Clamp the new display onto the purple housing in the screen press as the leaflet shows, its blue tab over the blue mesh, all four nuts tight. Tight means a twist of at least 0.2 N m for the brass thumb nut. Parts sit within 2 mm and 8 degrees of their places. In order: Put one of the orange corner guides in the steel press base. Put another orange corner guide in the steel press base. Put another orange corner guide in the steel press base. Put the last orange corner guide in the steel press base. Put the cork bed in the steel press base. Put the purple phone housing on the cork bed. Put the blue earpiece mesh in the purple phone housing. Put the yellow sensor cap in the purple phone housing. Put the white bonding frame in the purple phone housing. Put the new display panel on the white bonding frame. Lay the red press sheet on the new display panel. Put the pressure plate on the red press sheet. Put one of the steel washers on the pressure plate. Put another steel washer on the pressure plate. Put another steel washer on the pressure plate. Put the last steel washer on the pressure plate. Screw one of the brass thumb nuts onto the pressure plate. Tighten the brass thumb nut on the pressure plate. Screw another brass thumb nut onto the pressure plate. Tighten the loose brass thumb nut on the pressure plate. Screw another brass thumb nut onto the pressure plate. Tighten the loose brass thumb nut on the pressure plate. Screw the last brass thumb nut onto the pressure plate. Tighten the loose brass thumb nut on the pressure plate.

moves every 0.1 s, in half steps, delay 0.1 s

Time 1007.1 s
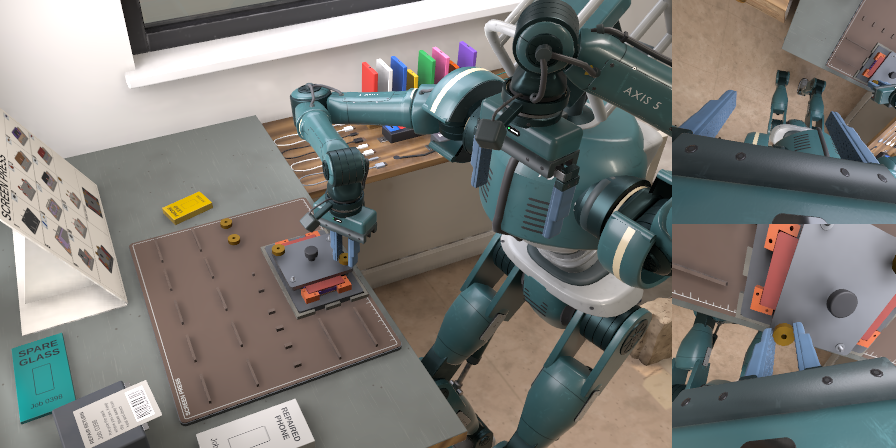C539 R502722494501600500431500572024e486678567 L552628415500600500444500583110e618605399

R500500500500616500500
R500500500500618500500
R500500500500616500500
R500500500500616500500
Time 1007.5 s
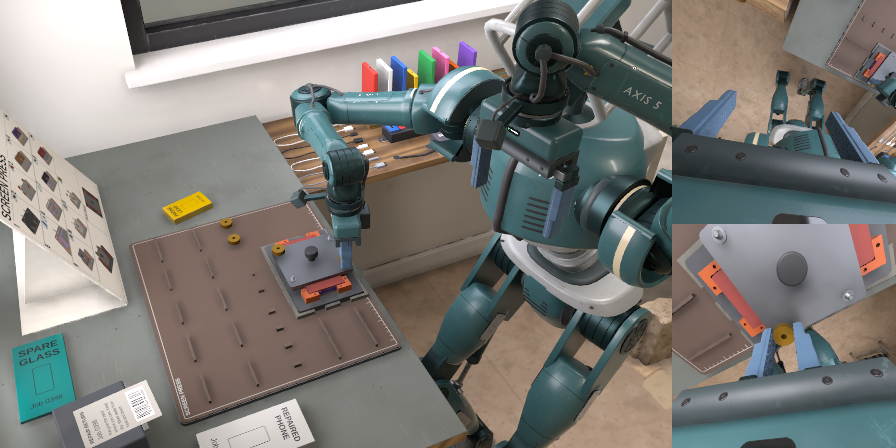C539 R502722494501600500511499599024e486679566 L552628415500600500444500583110e618605399

R500500500500616502500e498494500
R500500500500616502500
R500500500500616500500
R500500500500616500500
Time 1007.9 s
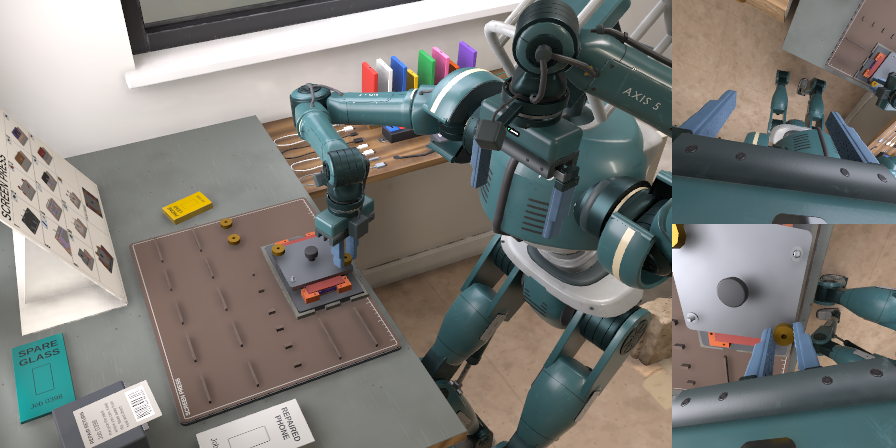C539 R502722494500600501584499555024e485678566 L552628415500600500444499583110e618605399

R500500500500618500500
R500500500500618500500
R500500500500616500500
R500500500500616502500
